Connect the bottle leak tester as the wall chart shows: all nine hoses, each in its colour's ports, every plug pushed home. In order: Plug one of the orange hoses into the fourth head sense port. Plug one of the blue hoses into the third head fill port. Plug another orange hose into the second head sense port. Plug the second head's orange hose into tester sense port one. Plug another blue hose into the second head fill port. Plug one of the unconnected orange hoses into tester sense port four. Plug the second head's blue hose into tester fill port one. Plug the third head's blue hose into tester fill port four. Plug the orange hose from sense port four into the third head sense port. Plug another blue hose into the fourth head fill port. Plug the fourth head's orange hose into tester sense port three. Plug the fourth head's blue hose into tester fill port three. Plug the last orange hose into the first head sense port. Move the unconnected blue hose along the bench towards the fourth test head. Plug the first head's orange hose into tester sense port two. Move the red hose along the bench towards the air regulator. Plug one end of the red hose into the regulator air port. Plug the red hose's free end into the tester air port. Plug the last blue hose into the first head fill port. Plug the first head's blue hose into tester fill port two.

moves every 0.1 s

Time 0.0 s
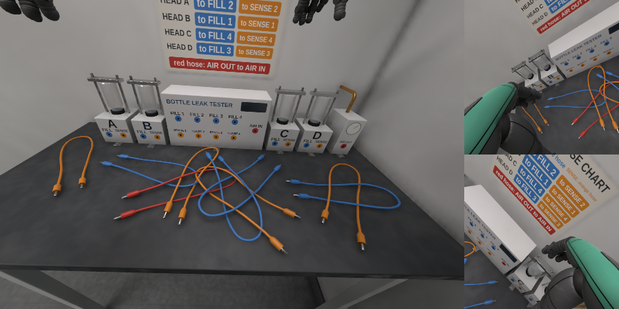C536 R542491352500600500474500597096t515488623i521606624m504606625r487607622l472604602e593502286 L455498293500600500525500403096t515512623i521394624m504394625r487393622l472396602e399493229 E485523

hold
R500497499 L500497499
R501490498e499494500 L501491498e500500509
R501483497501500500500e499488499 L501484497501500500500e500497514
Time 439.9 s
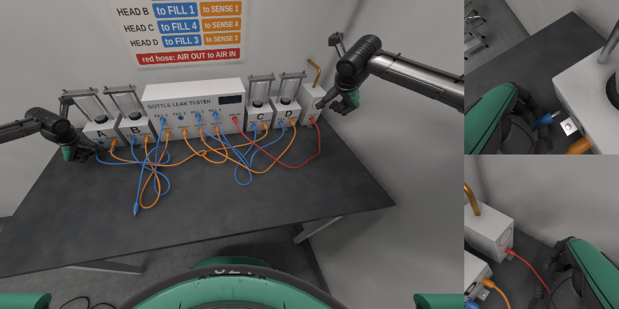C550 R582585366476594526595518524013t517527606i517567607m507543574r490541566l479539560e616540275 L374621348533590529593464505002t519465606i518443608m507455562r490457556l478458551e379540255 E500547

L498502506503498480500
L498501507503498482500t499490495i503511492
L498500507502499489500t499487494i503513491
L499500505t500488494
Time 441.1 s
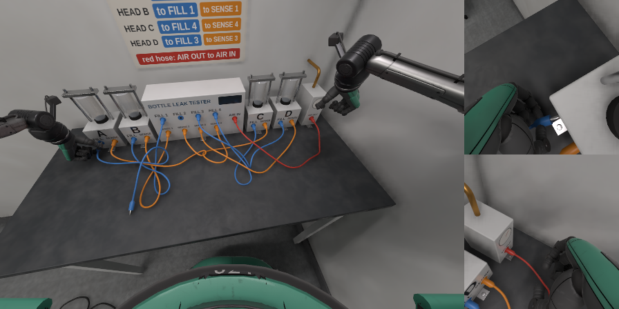C550 R582585366476594526595518524013t517527606i517567607m507543574r490541566l479539560e616540275 L374622351552579533582443506001t515465605i519443607m507455562r490457555l478458551e380541257 E500547

hold
hold
hold
hold
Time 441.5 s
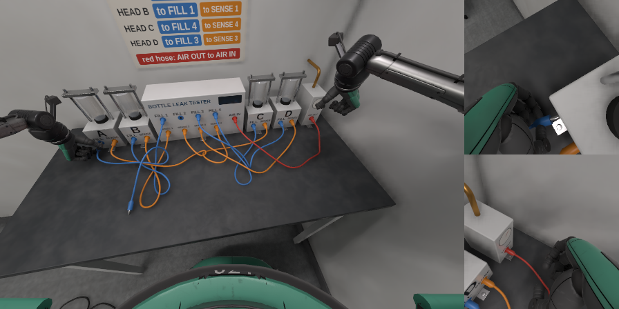C550 R582585366476594526595518524013t517527606i517567607m507543574r490541566l479539560e616540275 L374622351552579533582443506001t515465605i519443607m507455562r490457555l478458551e380541257 E500547

hold
hold
hold
hold
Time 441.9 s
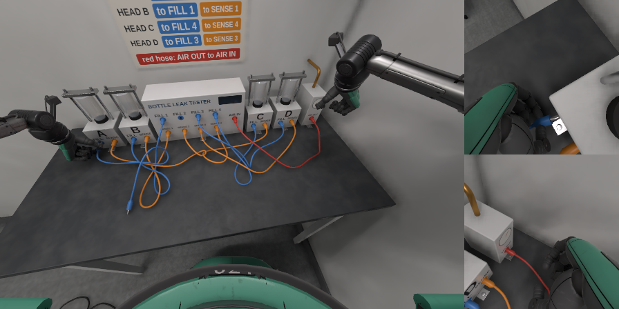C550 R582585366476594526595518524013t517527606i517567607m507543574r490541566l479539560e616540275 L374622351552579533582443506001t515465605i519443607m507455562r490457555l478458551e380541257 E500547

Lt506479488
hold
hold
hold
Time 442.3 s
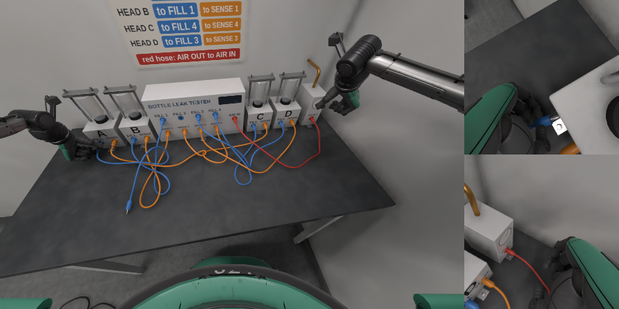C550 R582585366476594526595518524013t517527606i517567607m507543574r490541566l479539560e616540275 L374622351552579533582443506001t516465605i519443607m507455562r490457555l478458551e380541257 E500547

hold
hold
hold
hold
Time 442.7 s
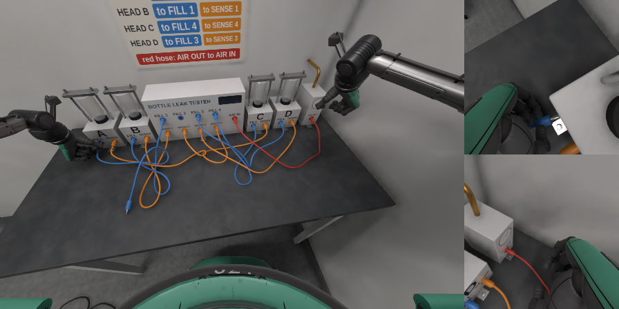C550 R582585366476594526595518524013t517527606i517567607m507543574r490541566l479539560e616540275 L374622351552579533582443506001t516465605i519443607m507455562r490457555l478458551e380541257 E500547

hold
hold
hold
hold
Lt507479488
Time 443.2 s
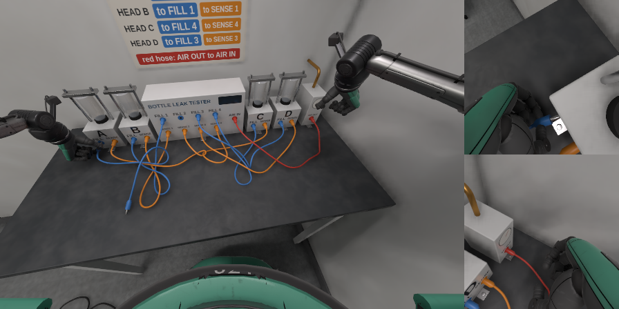C550 R582585366476594526595518524013t517527606i517567607m507543574r490541566l479539560e616540275 L374622351552579533582443506001t516465605i519443607m507455562r490457555l478458551e380541257 E500547

hold
hold
hold
hold
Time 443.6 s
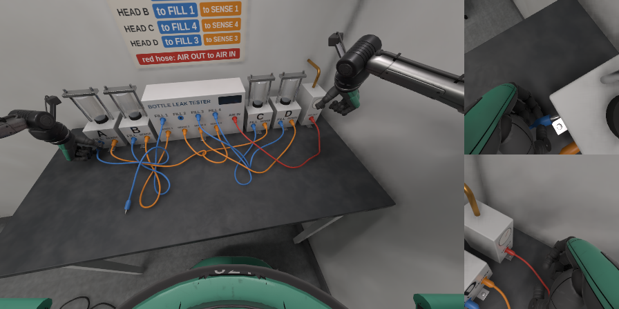C550 R582585366476594526595518524013t517527606i517567607m507543574r490541566l479539560e616540275 L374622351552579533582443506001t516465605i519443607m507455562r490457555l478458551e380541257 E500547

hold
hold
hold
hold
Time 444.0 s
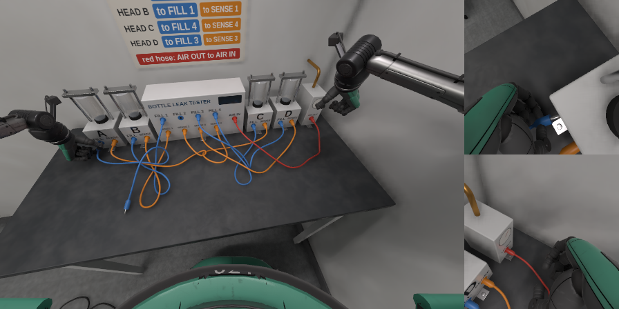C550 R582585366476594526595518524013t517527606i517567607m507543574r490541566l479539560e616540275 L374622351552579533582443506001t516465605i519443607m507455562r490457555l478458551e380541257 E500547

hold
hold
hold
hold
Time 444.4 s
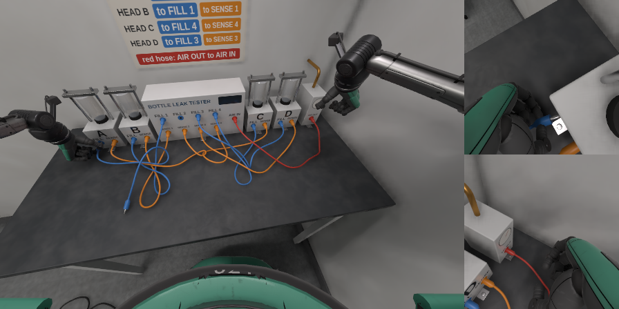C550 R582585366476594526595518524013t517527606i517567607m507543574r490541566l479539560e616540275 L374622351552579533582443506001t516465605i519443607m507455562r490457555l478458551e380541257 E500547

hold
hold
hold
hold
hold
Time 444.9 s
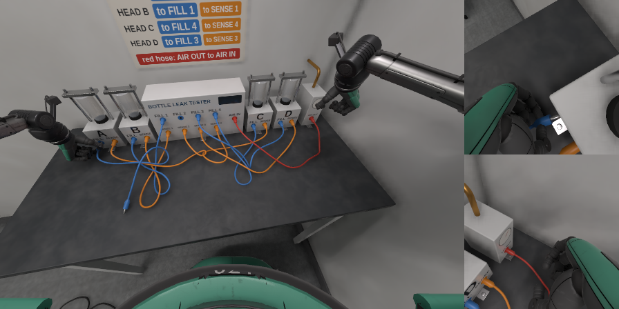C550 R582585366476594526595518524013t517527606i517567607m507543574r490541566l479539560e616540275 L374622351552579533582443506001t516465605i519443607m507455562r490457555l478458551e380541257 E500547

Lt508478488
hold
L500500501
L500500498
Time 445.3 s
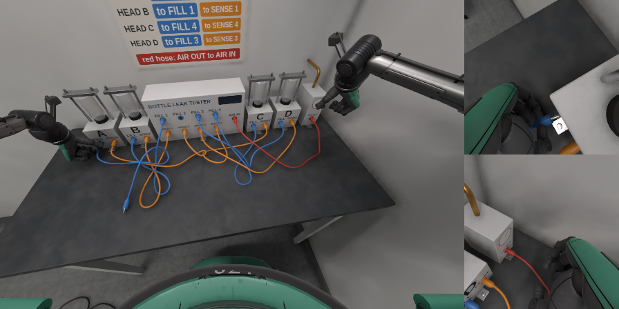C550 R582585366476594526595518524013t517527606i517567607m507543574r490541566l479539560e616540275 L374622351552579533582443506001t518465605i519443607m507455562r490457555l478458551e379541257 E500547

L500500497
L500500496
L499500496
Lt501480489i505519486
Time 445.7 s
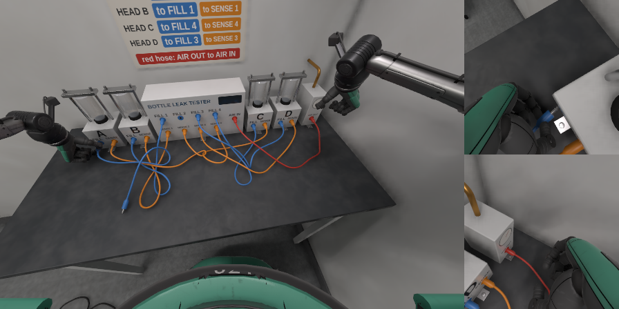C550 R582585365476594526595518524013t517527606i517567607m507543574r490541566l479539560e616540275 L374622349552579533582443506000t523464605i519443607m507455562r490457555l478458551e379541254 E500547

L501500499t499484492i504516489
Lt498489495i503512492m500499499r500499499l500499499
Lt498493497i502509494
hold
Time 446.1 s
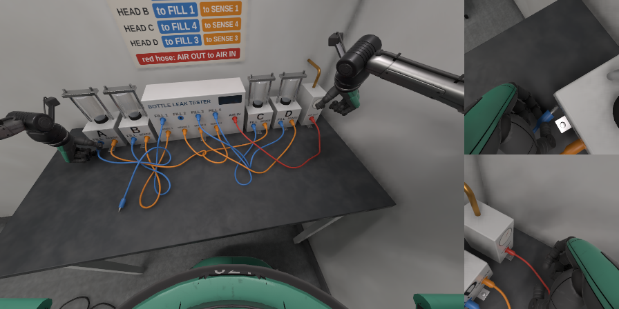C550 R582585365476594526595518524013t517527606i517567607m507543574r490541566l479539560e616540275 L375622349552579533582443506002t523465606i518443607m506454562r490456555l478457550e379541254 E500547

Lt498492496m500500501r500500501l501500501
hold
L501499500
hold
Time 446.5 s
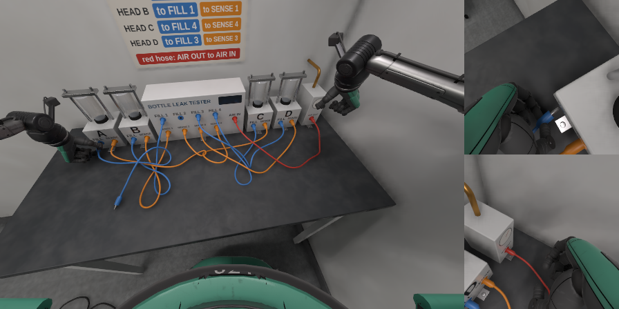C550 R582585366476594526595518524013t517527606i517567607m507543574r490541566l479539560e616540275 L375622349552579533582443506002t522465606i519443607m506454562r490456556l478457551e379541254 E500547

hold
hold
hold
hold
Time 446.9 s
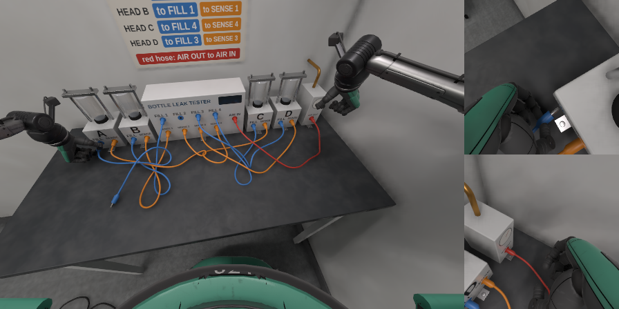C550 R582585366476594526595518524013t517527606i517567607m507543574r490541566l479539560e616540275 L375621349552579533582443506002t522465606i519443607m506454562r490456556l478457551e379541254 E500547

hold
hold
hold
hold
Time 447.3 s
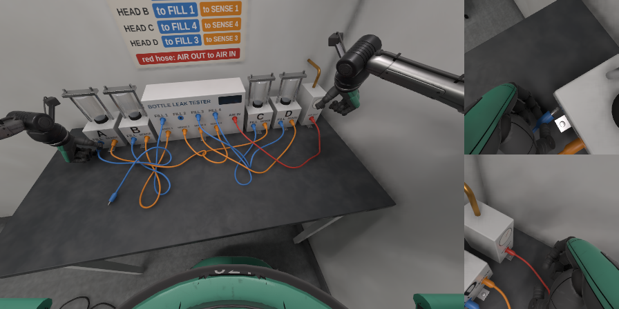C550 R582585366476594526595518524013t517527606i517567607m507543574r490541566l479539560e616540275 L375622349552579533582443506002t522465606i519443607m506454562r490456556l478457551e379541254 E500547

Lt498491496l500501500
hold
hold
hold
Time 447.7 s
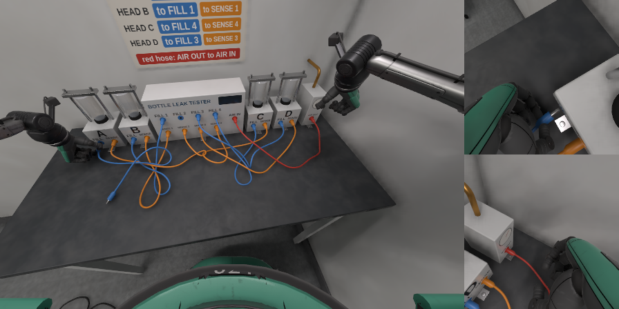C550 R582585366476594526595518524013t517527606i517567607m507543574r490541566l479539560e616540275 L375622349552579533582443506002t520465606i519443607m506454562r490456556l478458551e379541254 E500547

hold
hold
hold
hold
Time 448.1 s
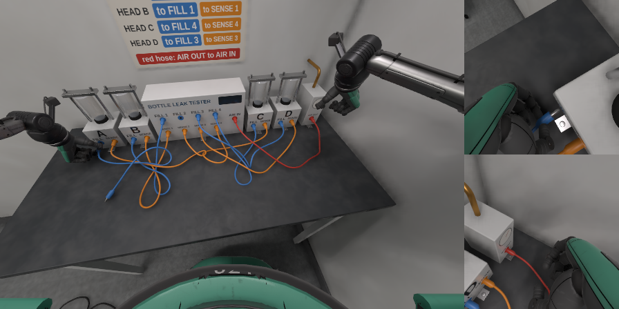C550 R582585366476594526595518524013t517527606i517567607m507543574r490541566l479539560e616540275 L375622349552579533582443506002t520465606i519443607m506454562r490456556l478458551e379541254 E500547

hold
hold
hold
hold
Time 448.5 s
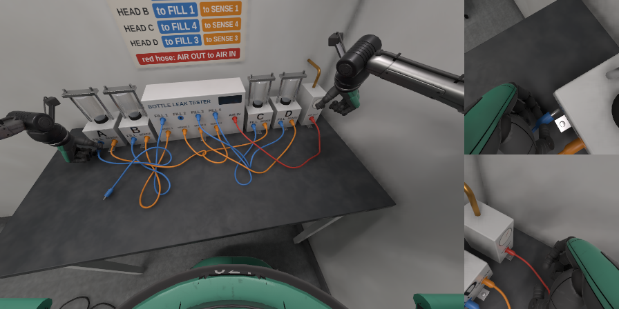C550 R582585366476594526595518524013t517527606i517567607m507543574r490541566l479539560e616540275 L375622349552579533582443506002t520465606i519443607m506454562r490456556l478458551e379541254 E500547

hold
hold
hold
hold
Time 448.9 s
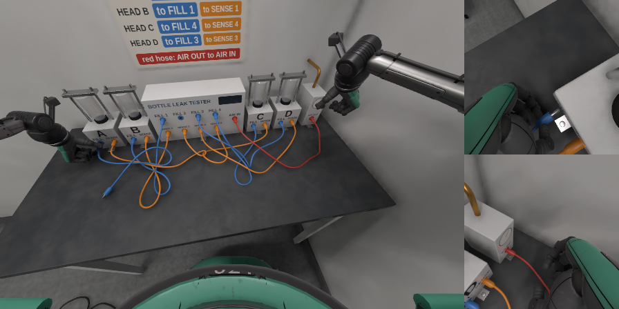C550 R582585366476594526595518524013t517527606i517567607m507543574r490541566l479539560e616540275 L375622349552579533582443506002t520465606i519443607m506454562r490456556l478458551e379541254 E500547

Lt498491495
hold
hold
hold
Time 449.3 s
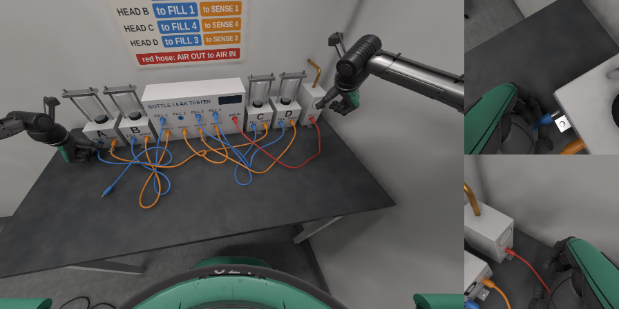C550 R582585366476594526595518524013t517527606i517567607m507543574r490541566l479539560e616540275 L375622349552579533582443506002t519466606i519443607m506454562r490456556l478458551e379541254 E500547

hold
hold
L499500500500503500500
L499500501500507500500
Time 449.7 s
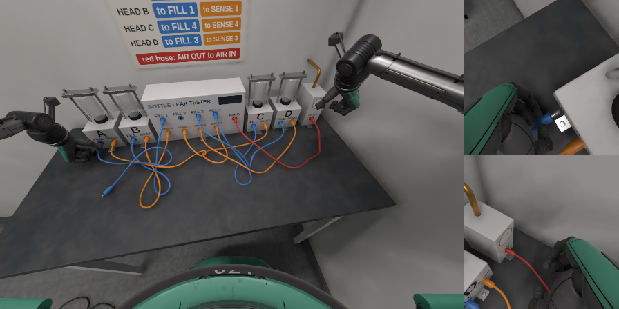C550 R582585366476594526595518524013t517527606i517567607m507543574r490541566l479539560e616540275 L375622349553579532582443505002t519466606i519443607m506454562r490456556l478458551e379541255 E500547

L499500501500508500500
L499500501500507500500
L500500500500505500500
L500500500
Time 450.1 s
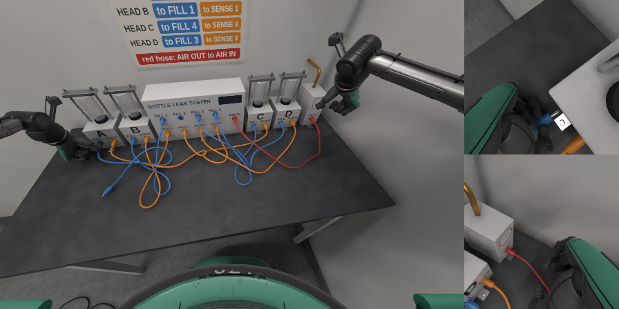C550 R582585365476594526595518524013t517527606i517567607m507543574r490541566l479539560e616540275 L375622350556579526582443496002t519466606i519443607m506454562r490456556l478458551e379541255 E500547

hold
hold
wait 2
L498500501
L496500502
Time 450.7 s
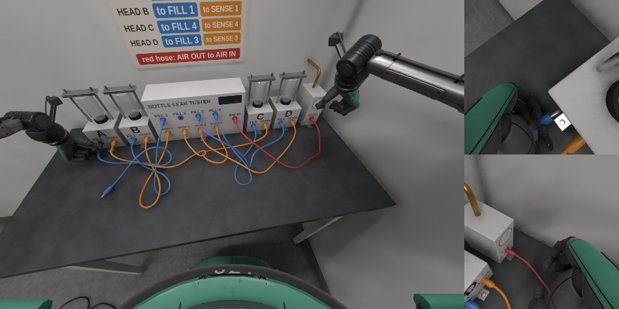C550 R582585366476594526595518524013t517527606i517567607m507543574r490541566l479539560e616540275 L375622350556579526582443496002t519466606i519443607m506454562r490456556l478458551e379541256 E500547

L497499503
L499499503
L500498503
L500498502
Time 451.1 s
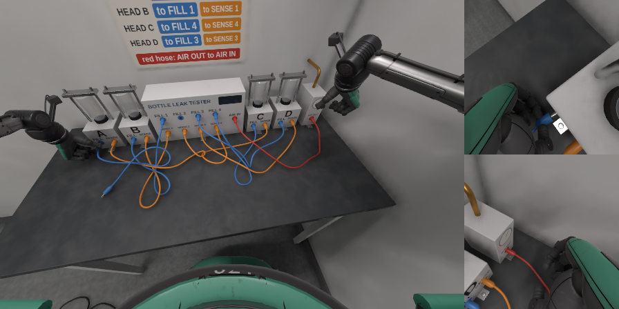C550 R582585365476594526595518524013t517527606i517567607m507543574r490541566l479539560e616540275 L374622351556579526582443496002t519466606i519443607m506454562r490456556l478458551e380541257 E500547

L500497502
L500496503t500488494i502512493
Lt501485492i503514491
Lt501483491i501516489
